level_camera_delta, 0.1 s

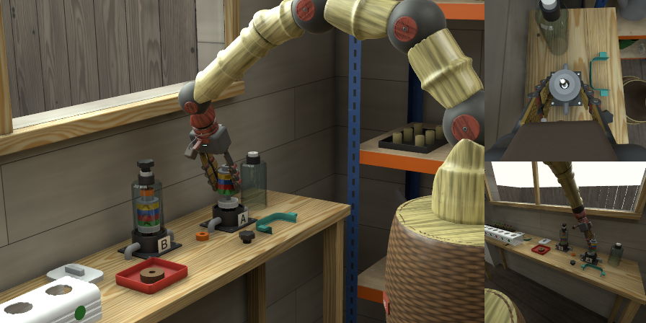R -54 577 2010, 25 89 38, 83 0 -56, 52. Base. Camera 695, -1 25 97, 100 2 0

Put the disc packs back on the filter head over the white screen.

R500517501500500500488
